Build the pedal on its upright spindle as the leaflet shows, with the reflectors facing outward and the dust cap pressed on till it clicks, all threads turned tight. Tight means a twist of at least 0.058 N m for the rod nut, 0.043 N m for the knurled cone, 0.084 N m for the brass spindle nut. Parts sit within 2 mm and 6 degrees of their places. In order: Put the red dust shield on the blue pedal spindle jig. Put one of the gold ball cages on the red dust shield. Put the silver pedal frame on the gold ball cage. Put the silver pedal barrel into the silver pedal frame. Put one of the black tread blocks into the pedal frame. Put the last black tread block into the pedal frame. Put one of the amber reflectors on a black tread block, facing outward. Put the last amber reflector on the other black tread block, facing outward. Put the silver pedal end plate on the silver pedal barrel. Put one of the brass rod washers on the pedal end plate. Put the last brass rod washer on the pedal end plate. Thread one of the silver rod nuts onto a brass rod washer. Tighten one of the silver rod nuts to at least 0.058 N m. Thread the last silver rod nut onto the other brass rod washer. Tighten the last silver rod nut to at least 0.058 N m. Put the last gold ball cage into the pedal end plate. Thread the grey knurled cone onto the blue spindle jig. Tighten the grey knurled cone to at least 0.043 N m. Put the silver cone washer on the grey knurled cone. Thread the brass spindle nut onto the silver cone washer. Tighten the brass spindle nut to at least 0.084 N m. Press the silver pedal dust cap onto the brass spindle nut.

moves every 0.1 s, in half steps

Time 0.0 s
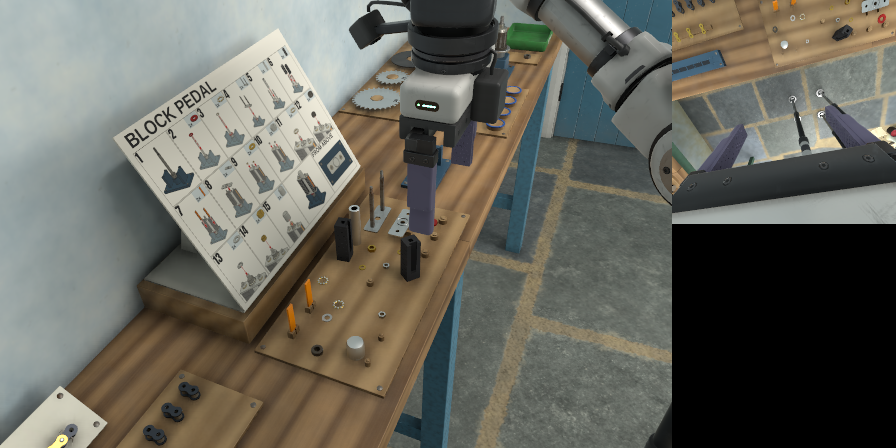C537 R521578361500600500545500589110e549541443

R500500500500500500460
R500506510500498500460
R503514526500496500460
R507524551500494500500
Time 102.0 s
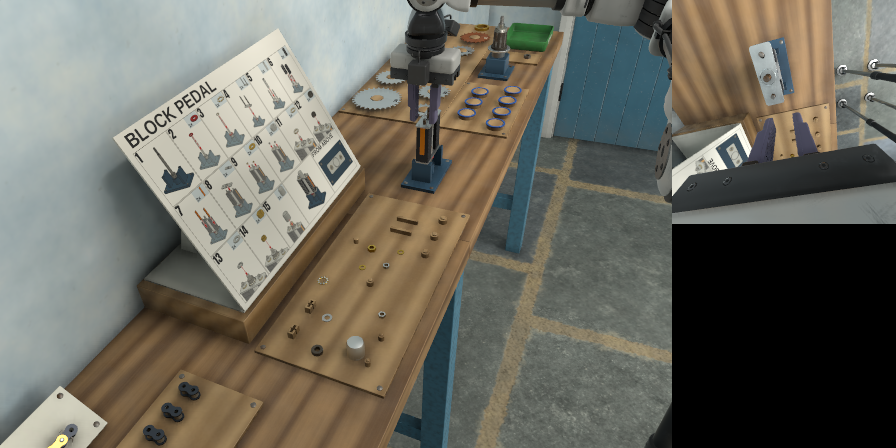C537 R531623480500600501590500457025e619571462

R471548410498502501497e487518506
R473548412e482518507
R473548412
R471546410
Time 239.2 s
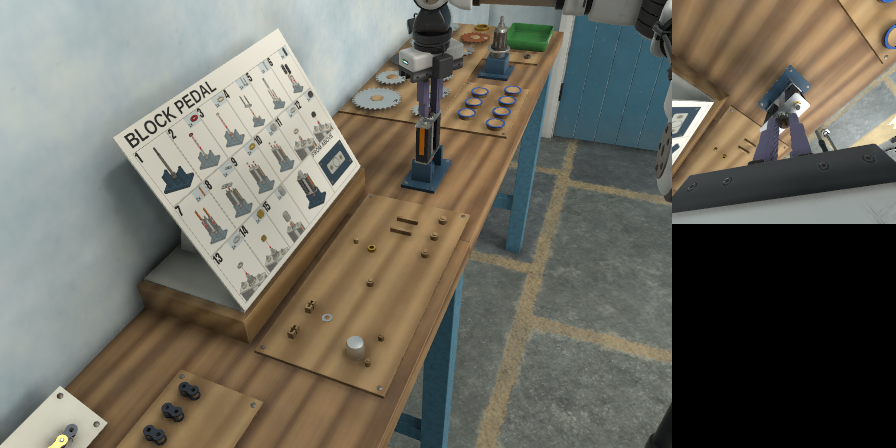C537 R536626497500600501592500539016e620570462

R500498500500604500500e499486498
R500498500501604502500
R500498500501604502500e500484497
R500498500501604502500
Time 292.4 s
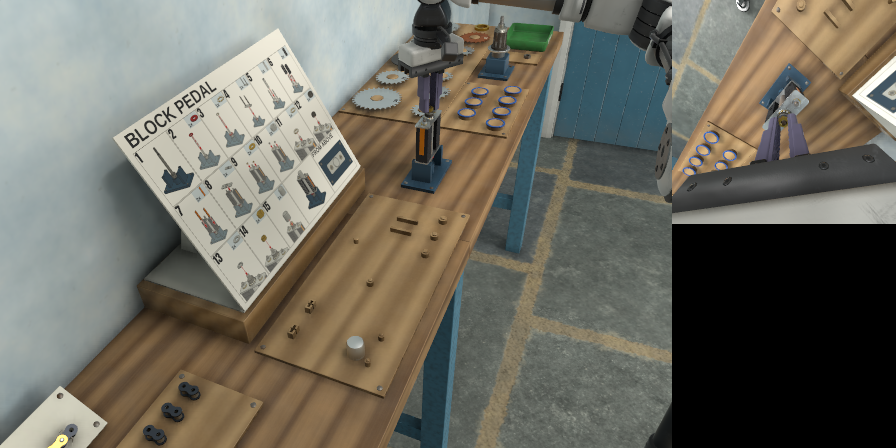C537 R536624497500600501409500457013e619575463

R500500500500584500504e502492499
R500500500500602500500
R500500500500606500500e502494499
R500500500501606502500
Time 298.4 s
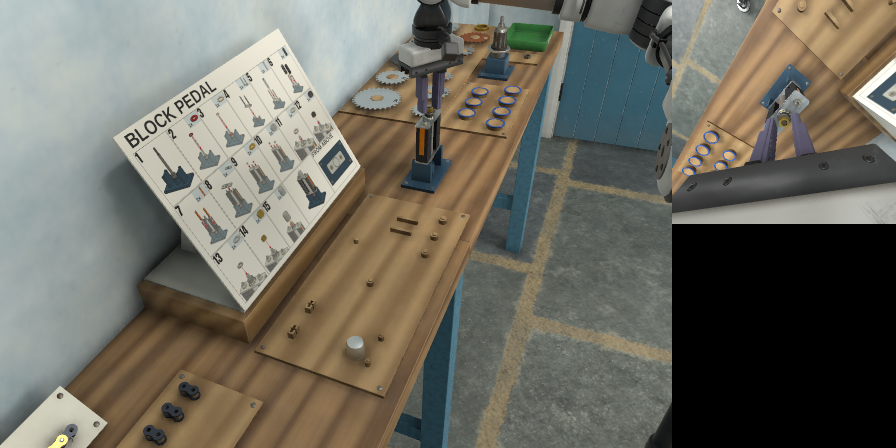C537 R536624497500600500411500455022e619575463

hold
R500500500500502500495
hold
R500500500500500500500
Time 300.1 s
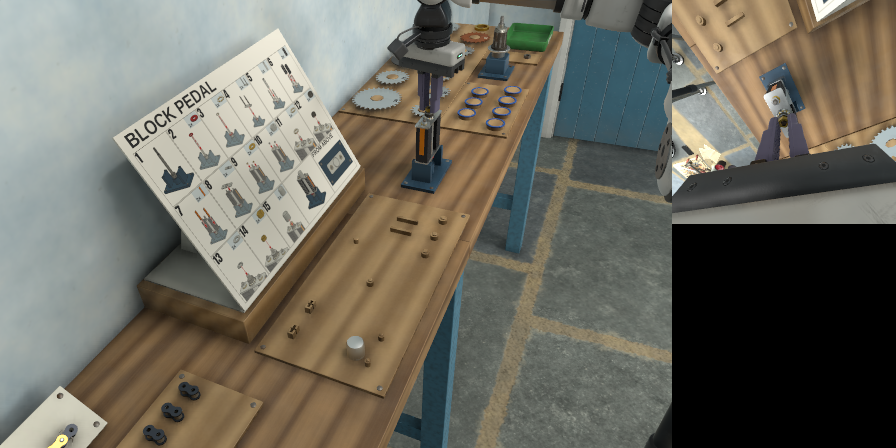C537 R537624497500600500428500570013e620574463

R500500500500606500500e502492499
R500500500500606500500
R500500500500606500500e497488500
R500500500501608502500
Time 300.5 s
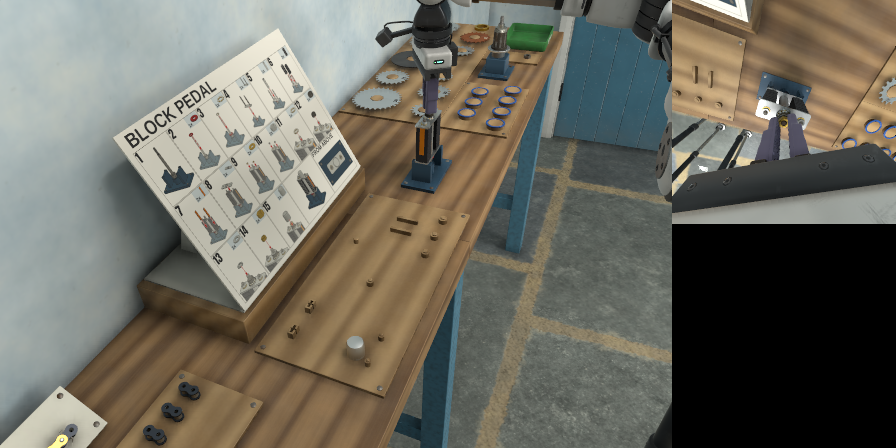C537 R537624497500600500501500600013e619572462

R498500501501608502500e503490497
R498500501500606500500
R498500501500606500500e499488498
R498500501501606502500
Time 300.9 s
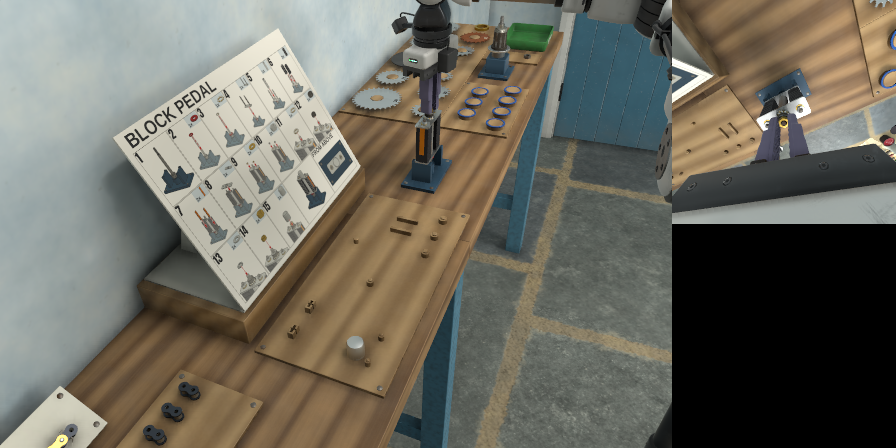C537 R537624496500600500573500569013e619570462

R498500501501606502500e505486496
R498500501501606502500
R498500501501608502500e499486498
R500500503501608502500
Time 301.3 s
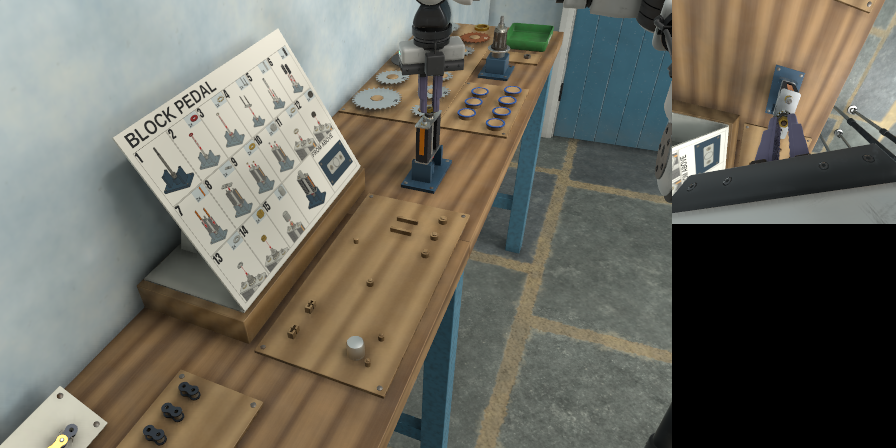C537 R536624496500600500600500495013e619567462

R500500503501606502500e500486497
R500500503501606502500
R501500502501606502500e500484497
R501500502501606502500
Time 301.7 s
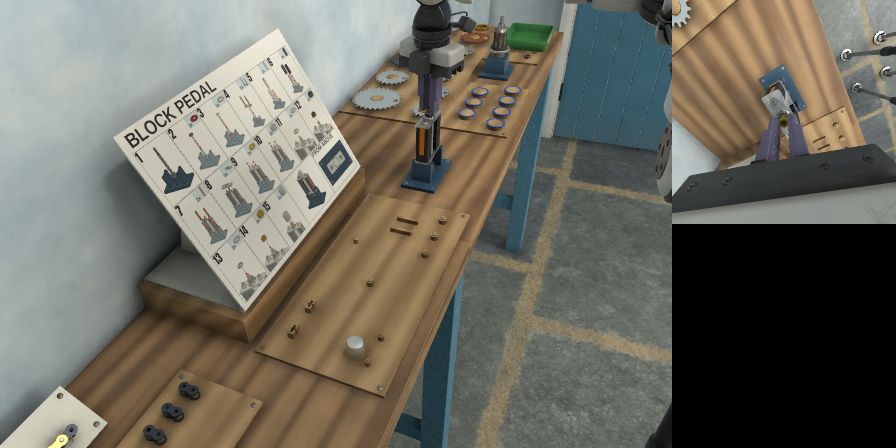C537 R536624496500600500566500425013e619565461

R501500502500608500500e497482497
R501500502500608500500
R501500502502600499510
R501500502502562499509e496486498
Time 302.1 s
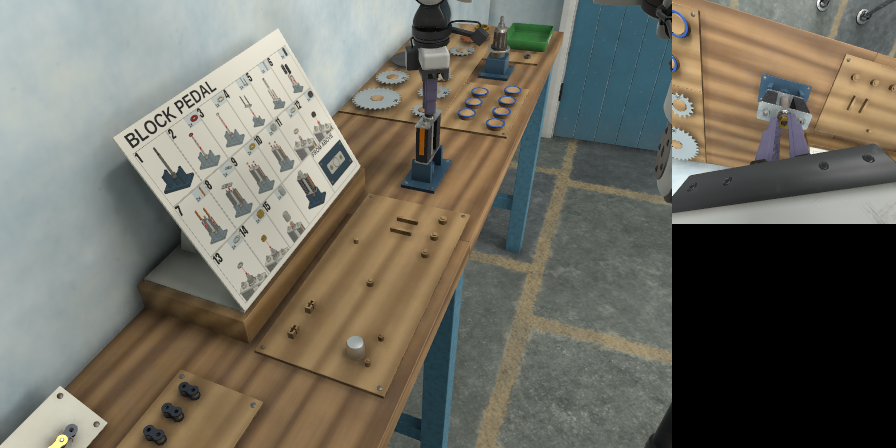C537 R536624496500600500497500400013e619562461

hold
hold
hold
hold
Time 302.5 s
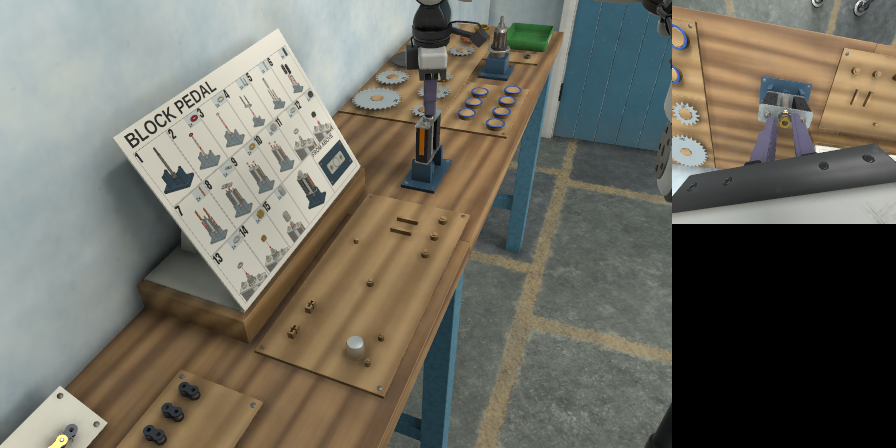C537 R537624497500600500493500400022e619560461

R499500498500492500500
R499500498500456500500
R500500500500416500500e504514502
R500500500500398500500
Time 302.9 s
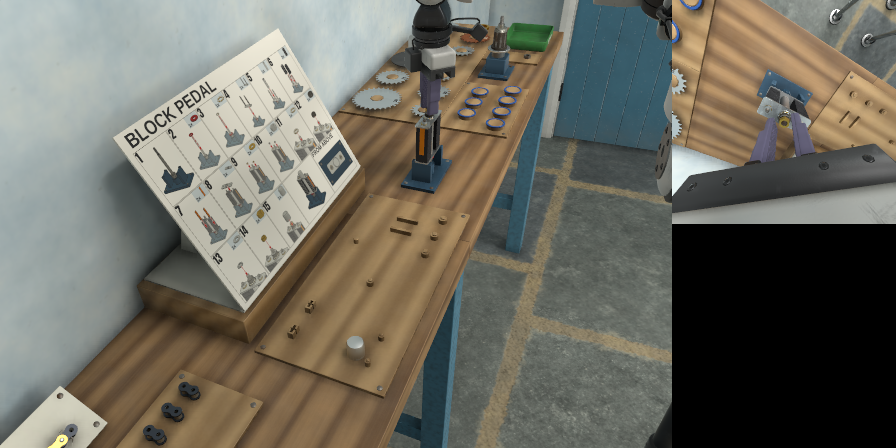C537 R537624497500600501535500406022e619562461

R500500500500394500500e503516503
R500500500499394498500
R500500500499394498500e500514503
R500502500500394500500
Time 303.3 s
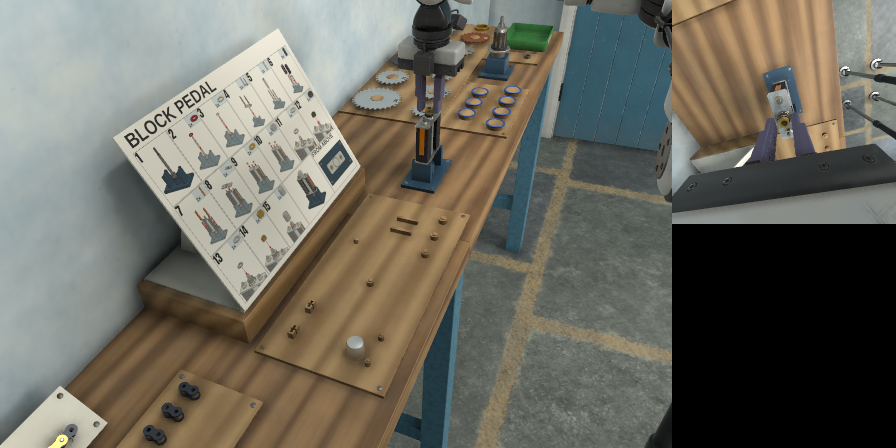C537 R536624497500600500592500460022e619566461

R501500502500392500500e501510502
R500498500499392498500
R500500500499394498500e497510503
R500502500500394500500
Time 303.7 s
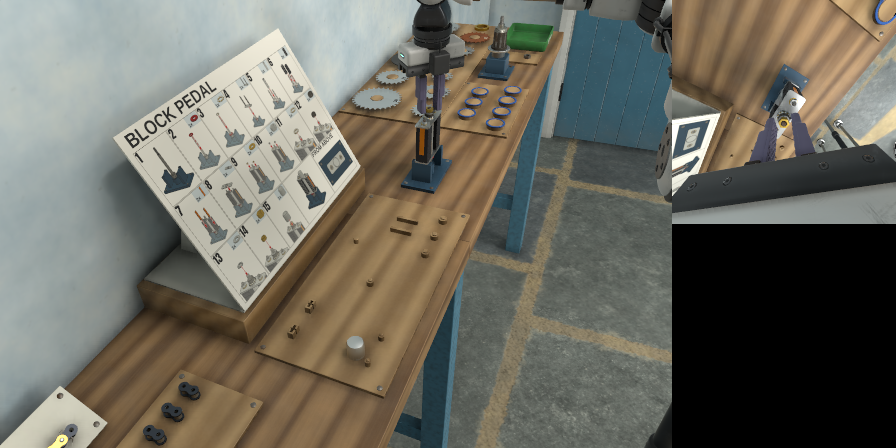C537 R536624497500600500595500530022e620568462

R500500500500394500500e503510500
R500500500500394500500
R500500500502394499500e497508503
R500500500502394499500
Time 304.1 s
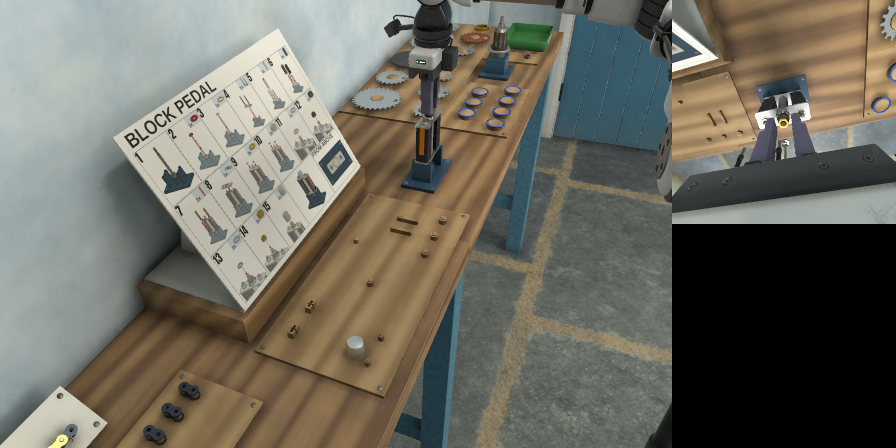C537 R537624497500600501536500593022e620571462

R500500500499394498500e498508501
R500500500499394498500
R499500498500394500500e498506501
R499500498500394500500
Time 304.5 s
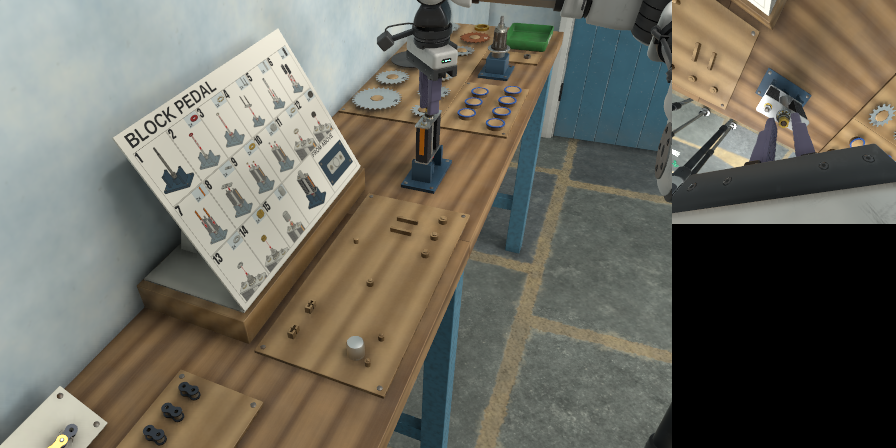C537 R536624497500600500457500590022e620573462

R500500500502394499500e500502500
R500500500502394499500
R501500502499394498500e500504500
R501500502499394498500
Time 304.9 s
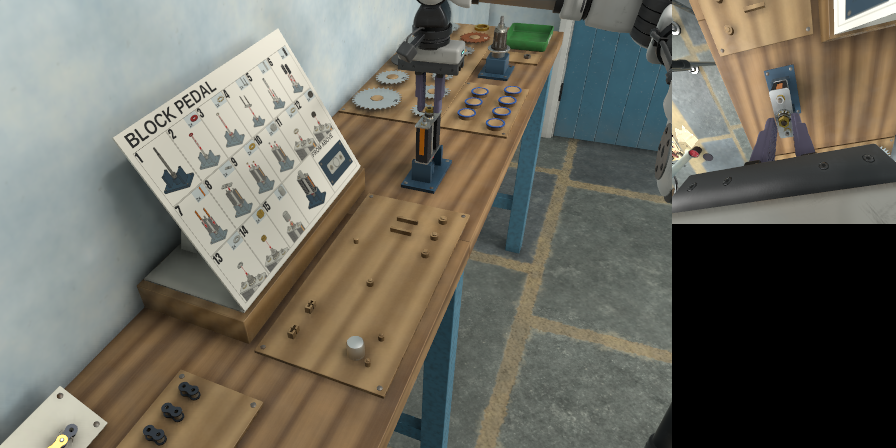C537 R537624497500600500405500532022e619574463

R500500500500392500500e498506501
R499500498500392500500
R500500500500402500500e498506501
R500502500500440500500
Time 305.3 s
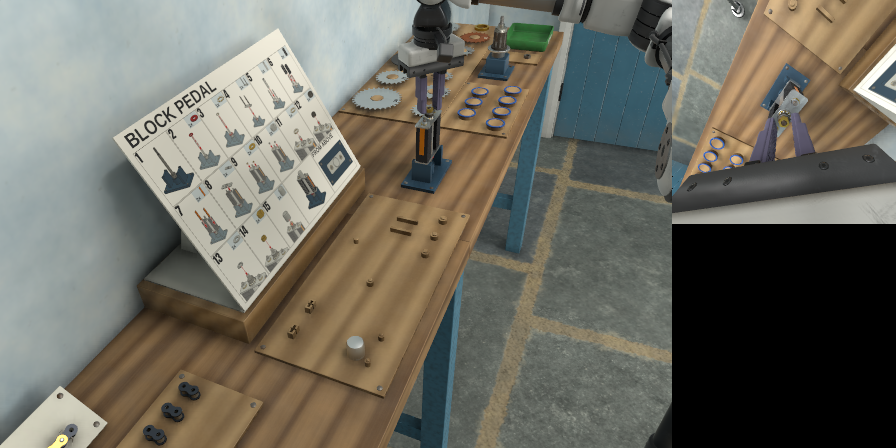C537 R536624497500600500409500460022e619576463

R500502500500478500500
R500500500
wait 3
R500500500500500500495
hold
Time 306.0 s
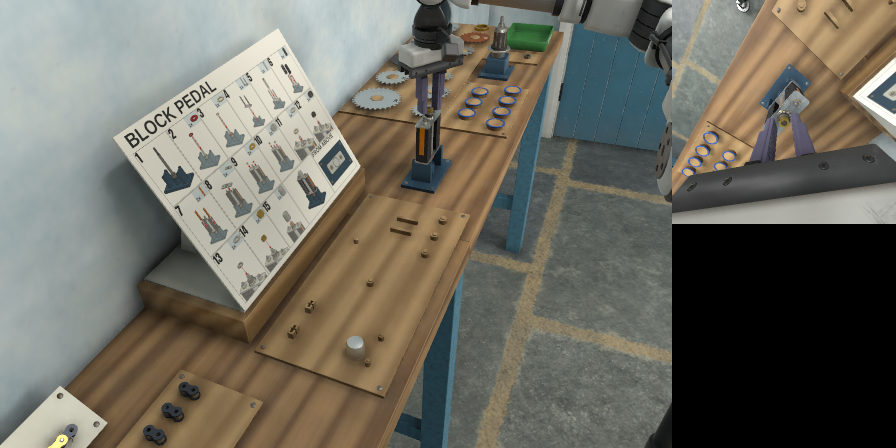C537 R536624497500600500410500456022e619576463

hold
hold
R500500500500500500495
hold
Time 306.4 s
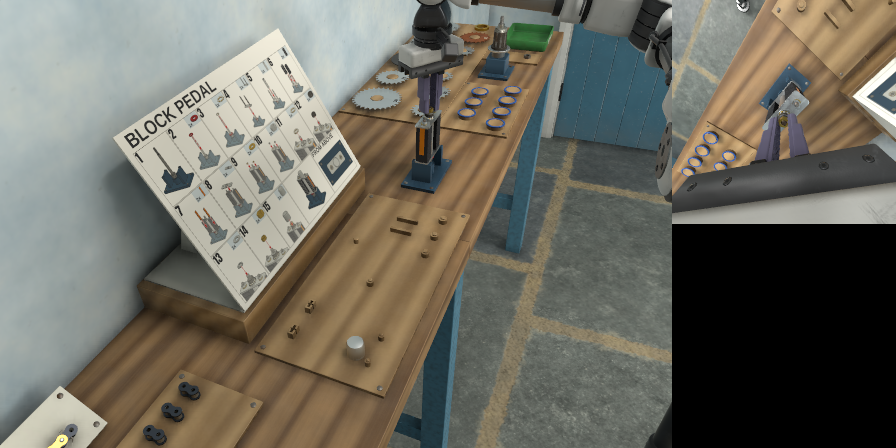C537 R536624497500600500410500456013e619576463

R500500500500500500496
hold
R500500500500508500500
R500500500500546500500e502492499
R500500500500584500500
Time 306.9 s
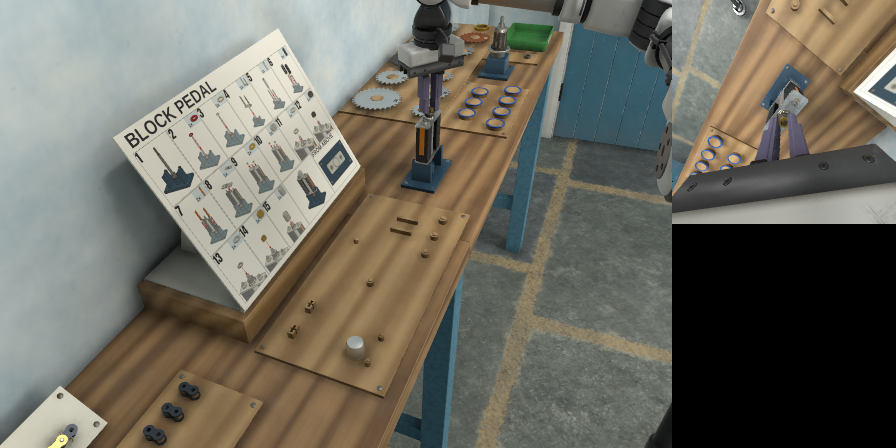C537 R536624497500600500407500462013e619575463

R500500500500602500500e502494499
R500500500500606500500
R500500500500606500500e502492499
R500500500501606502500
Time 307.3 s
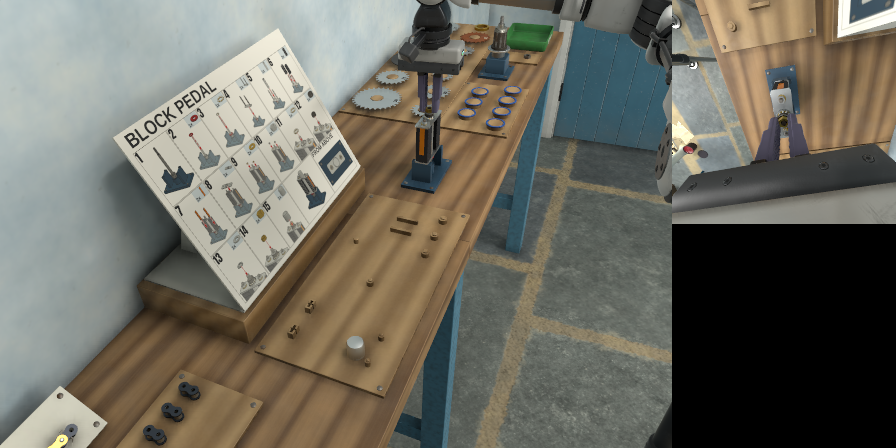C537 R537624497500600500411500546013e619574463

R500500500501606502500e502490499
R500500500500606500500
R500500500500606500500
R500500500500606500500e502492499
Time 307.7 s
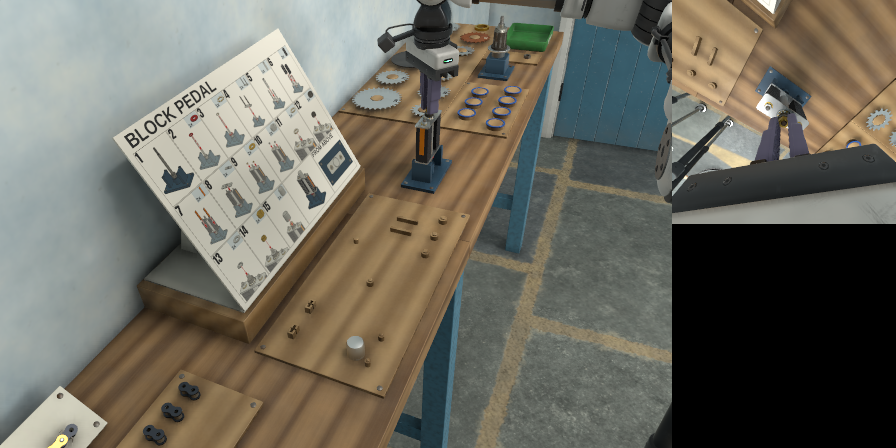C537 R537624497500600500471500596013e620573462

R500500500500606500500
R500500500501608502500e503488497
R498500501501608502500
R498500501500606500500e499488498
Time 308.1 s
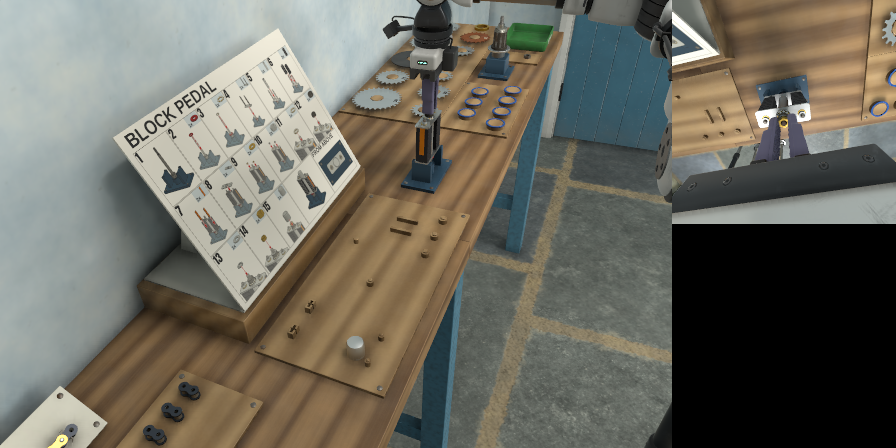C537 R537624496500600500550500587013e620571462

R498500501500606500500
R498500501501606502500e503490497
R500498503501606502500
R500498503501606502500e499486498
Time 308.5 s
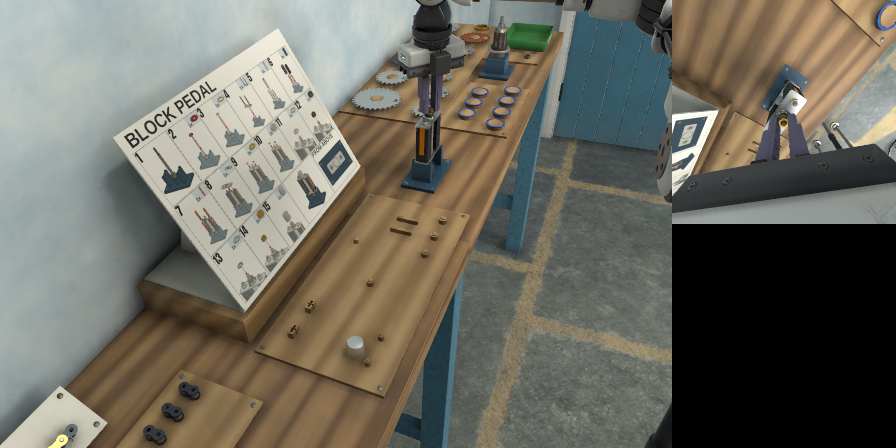C537 R537624496500600500597500525013e619569462

R500498503501606502500
R500498503501606502500e500484497
R501498502501608502500
R501498502501608502500e500482497
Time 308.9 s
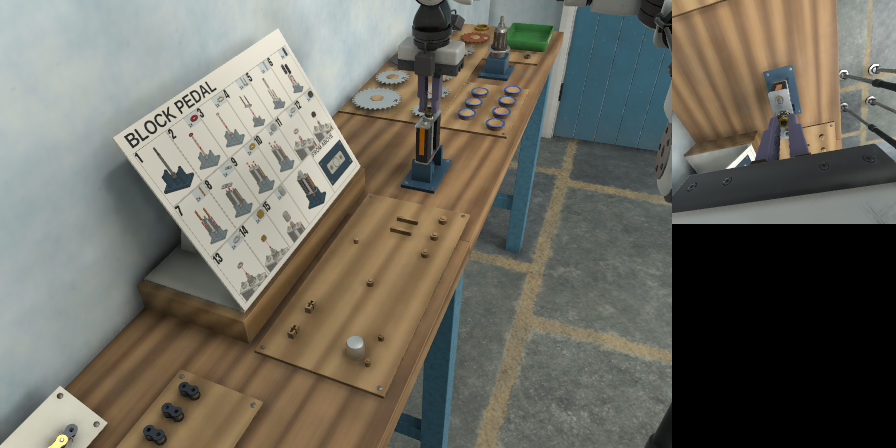C537 R536624496500600500585500447013e619566461

R501498502501606502500
R501498502500606500500e497482497
R501498502500606500500
R501498502502598499510
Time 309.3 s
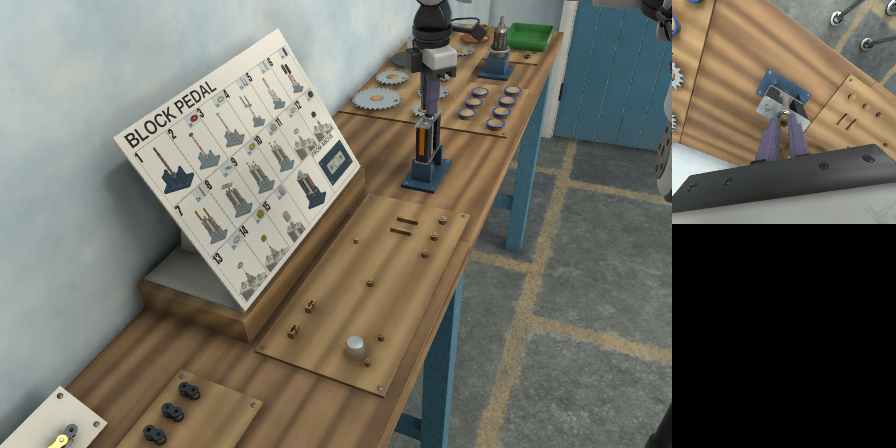C537 R536625496500600499531500405013e619563461

R501498502502562499509e497484497
hold
hold
R500500500500492500500
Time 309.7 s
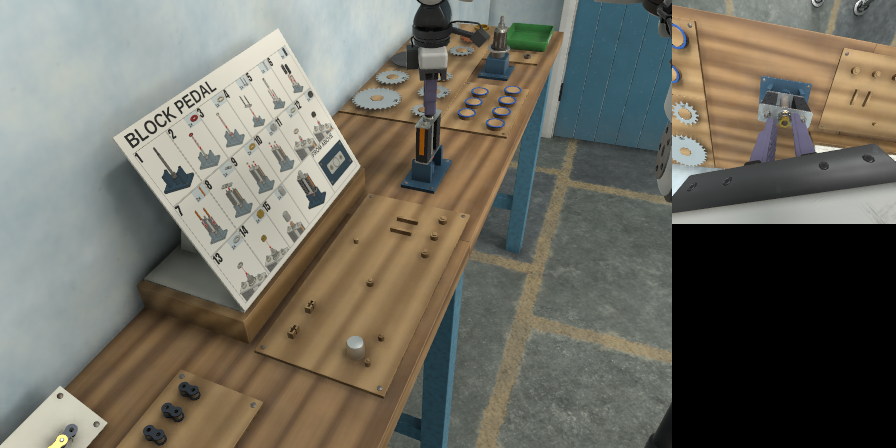C537 R537624497500600500493500400022e619561461

R500500500500456500500
R500500500500416500500
R499502498500396500500e504514502
R500502500500394500500
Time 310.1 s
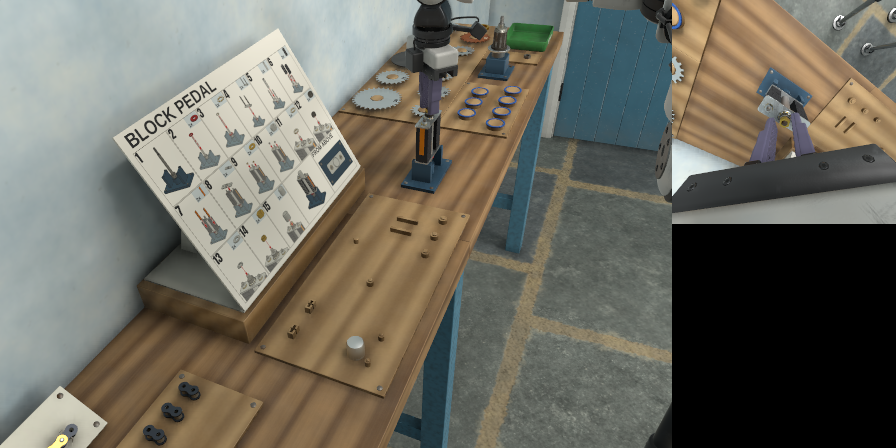C537 R536624497500600500545500411022e619564461

R500500500500394497500
R500500500500394497500e501512502
R500500500500394500500
R500500500500394500500e501510502
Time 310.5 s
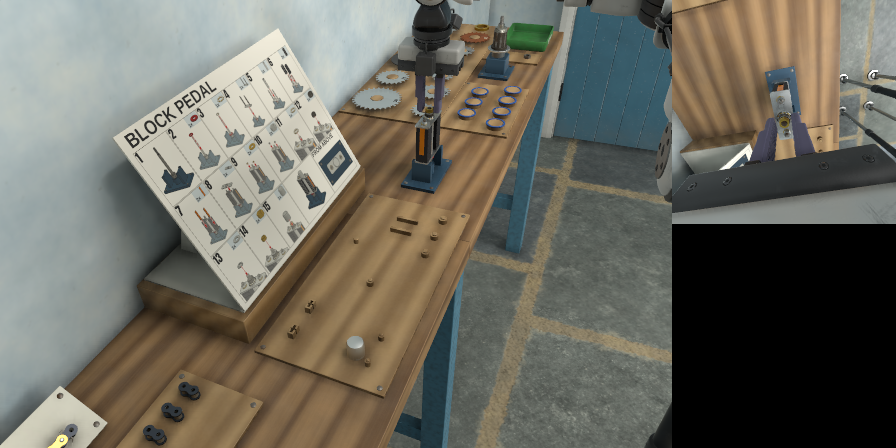C537 R537624497500600501595500470022e620567462

R500500500499394498500
R500500500499394498500e497510503
R500502500500394500500
R500500500500394500500e503510500
